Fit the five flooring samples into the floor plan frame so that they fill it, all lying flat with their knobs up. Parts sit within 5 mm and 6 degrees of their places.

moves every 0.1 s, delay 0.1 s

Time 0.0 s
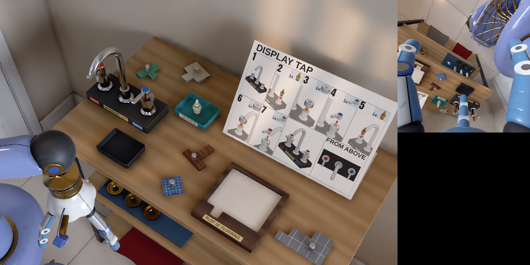C553 R439725367500600500416501554142t500418647i571541647m429541647e359661352

hold
B502496500
B508486500
B515474500
B522462500
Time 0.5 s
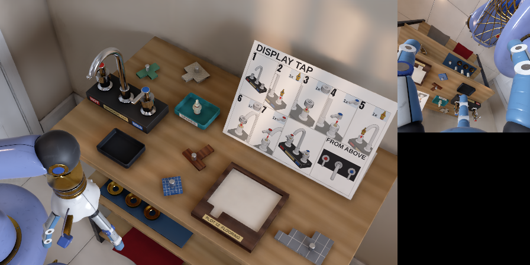C553 R446725367501600500416501554142t500418647i571541647m429541647e365661352

B526454500
B529449500
B529449500
B528452500
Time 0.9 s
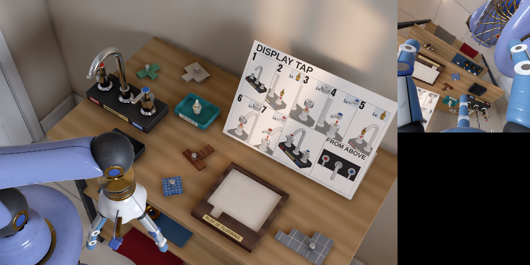C553 R473725366500600500416501554142t500418647i571541647m429541647e389661350

B523460500
B516471500
B509484500
hold
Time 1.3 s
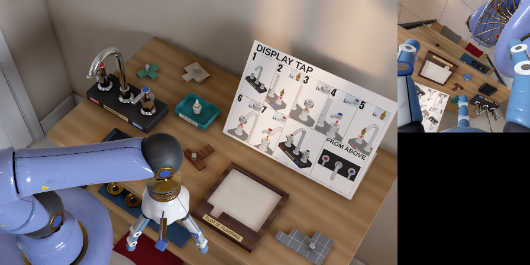C553 R485725365500600500416500554142t500418647i571541647m429541647e404661350

hold
hold
hold
hold
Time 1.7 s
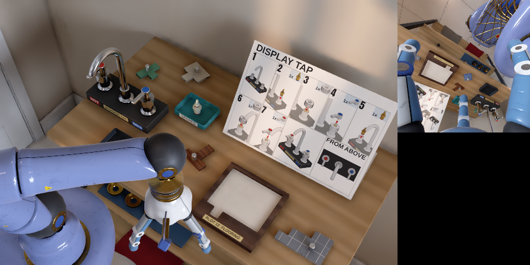C553 R484725365500600500416501554142t500418647i571541647m429541647e404661350

hold
hold
R504496501t500503500i497499500m503499500
R507492501t500509500i493496500m507496500
R506493501t500512500i490494500m510494500
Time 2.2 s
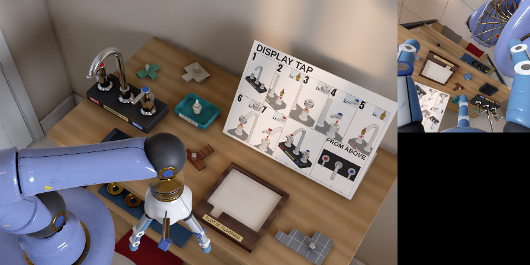C553 R486723365500600500416500554141t500422647i568539647m432539647e405660351

Rt500510500i491494500m509494500
Rt500508500i491495500m509495500
Rt500506500i491495500m509495500
Rt500505500i491495500m509495500
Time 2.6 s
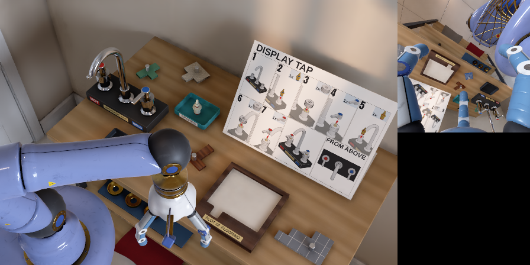C553 R486723366500600500416501554117t500433647i557533647m443533647e405660351

R501499500t500505500i491495500m509495500
R504495501499502499500t500507500i491495500m509495500
R508490503497504497500t500508500i490494500m509494500e502495514
R514484505495506495500t500508500i490494500m510494500e503492524
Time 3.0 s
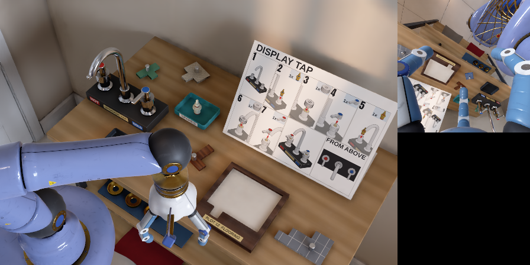C553 R488720366502600498417503556093t500442647i545526647m455526647e406659354

R520479507493508494500t500508500i490494500m510494500e507490531
R526476511492509493500t500508500i490494500m510494500e512490538
R532476515491510492500t500508500i489494500m511494500e518492544
R538480520491511492500t500509500i489494500m511494500e526495547
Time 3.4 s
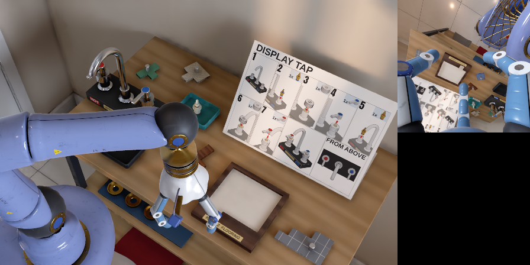C553 R497712369510599488424515564072t500450647i535520647m464520647e411655370

R545486525491511493500t500512500i489493500m511494500
R551496528492510494500t500512500i490494500m511494500
R557507530493509495500t500513499i495497499m505497499e550510544
R560521529495509496500t500513499i496498499m505497499e557517535
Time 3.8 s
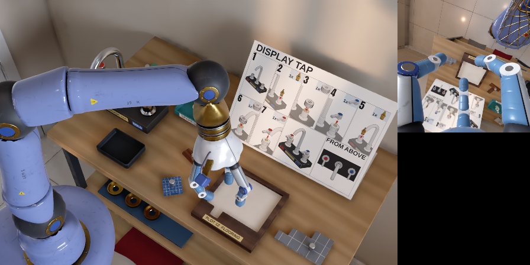C553 R520709382515595472438531572042t500465647i522513647m478513647e429657390

R562536524498509497500t500505499i497498499e561524526
R561548521501509499500t500506498i488493496m512493496e563530518
R558558515505509500500t500502500i499499500m501500500e563536508
R553565508508510501500t500503501i501501501e559540498
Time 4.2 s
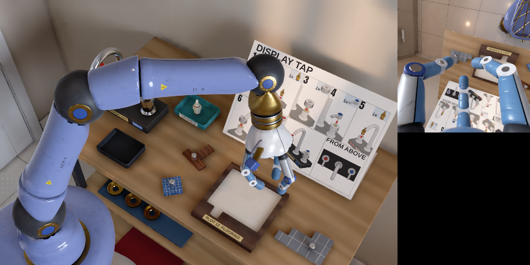C553 R542725390512595470447531579027t500473645i516509645m484509645e457670398

R546567502509510501500t500502501m495503502e554542490
R539566497511510501500t500501500i499500500m501499500e547541484
R532564494512511502500t500501500i501501500m498501500e540541480
R525557492512511502500t500502500m499500500e532538478
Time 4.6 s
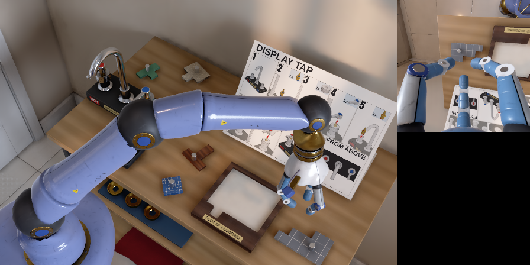C553 R560753390504598483459518590029t500475646i518511646m482511646e479689393

R519548491511510501500e524533478
R514539491509509500500e517527480
R510528492507507500500
R506518494505505500500
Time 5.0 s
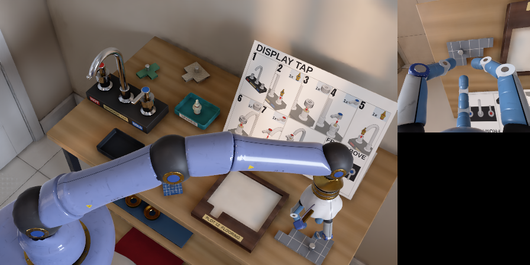C553 R568774386500600497474503596030t500477646i520512646m480511646e487702385

R503509497
hold
hold
hold
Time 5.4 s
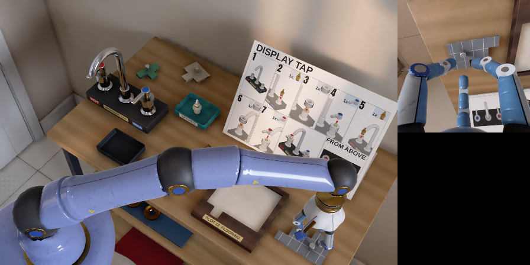C553 R569776386500600499476500597030t500477646i520512646m480511646e488703383

R500499500501500500500
R500502500
R501513501
R502524501
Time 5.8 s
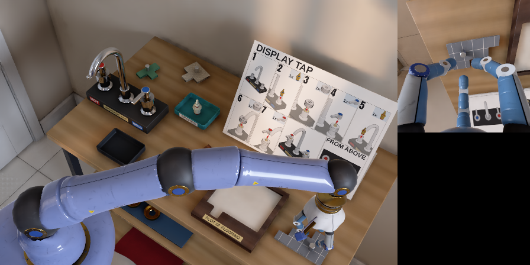C553 R569778386500600500476500597030t500477646i520512646m480511646e488704383

R502530501
R501530501
R501524501
R501517500t500502500i498499500m502499500
